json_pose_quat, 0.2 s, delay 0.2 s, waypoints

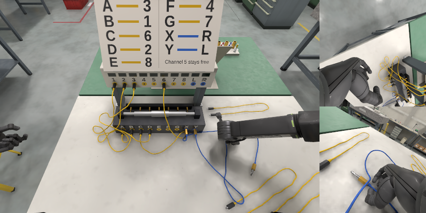R 449 -316 9, 26 15 -96, 7 -99 -13, 8, tips 14 25 91, 15 54 91, 5 36 63, -8 34 55, -18 32 50. L 357 442 239, 36 -92 -16, 0 -18 98, 23, tips 14 -15 91, 14 -64 92, 6 -37 62, -8 -34 55, -18 -33 50. Base. Head 0 53. Camera 127 1 677, 61 0 -80, 0 -100 0
{"right": {"position": [0.449, -0.316, 0.009], "rotation": [0.070, -0.989, -0.025, -0.131], "gripper": 0.008, "thumb": [0.014, 0.025, 0.091], "index": [0.015, 0.054, 0.091], "middle": [0.005, 0.036, 0.063], "ring": [-0.008, 0.034, 0.055], "little": [-0.018, 0.032, 0.050]}, "left": {"position": [0.357, 0.442, 0.239], "rotation": [0.631, 0.754, 0.115, 0.140], "gripper": 0.023, "thumb": [0.014, -0.015, 0.091], "index": [0.014, -0.064, 0.092], "middle": [0.006, -0.037, 0.062], "ring": [-0.008, -0.034, 0.055], "little": [-0.018, -0.033, 0.050]}, "base": [0.000, 0.000, 0.000], "head": [-0.002, 0.919]}

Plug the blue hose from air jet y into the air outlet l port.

{"right": {"position": [0.453, -0.316, -0.004], "rotation": [0.070, -0.989, -0.025, -0.132], "gripper": 0.009, "index": [0.014, 0.054, 0.091], "little": [-0.018, 0.033, 0.050]}, "left": {"rotation": [0.632, 0.754, 0.117, 0.135], "gripper": 0.024, "thumb": [0.013, -0.014, 0.091], "index": [0.014, -0.064, 0.091], "ring": [-0.009, -0.034, 0.054]}}
